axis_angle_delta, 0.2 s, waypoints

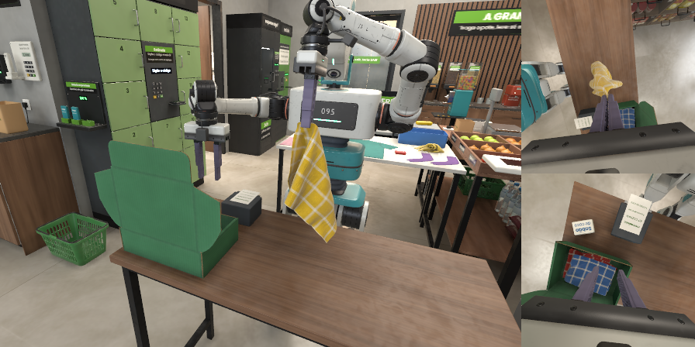R 492 -286 222, 0 0 -100, -19 98 0, 45. L 474 13 417, 10 0 -99, 99 1 10, 3. Base. Camera 1186 205 558, -85 -38 -36, -42 91 2

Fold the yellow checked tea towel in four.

right position: 0.0 0.0 0.0
left position: 0.0 0.0 0.0; gripper: 0.6
base: 0.0 0.0 0.0
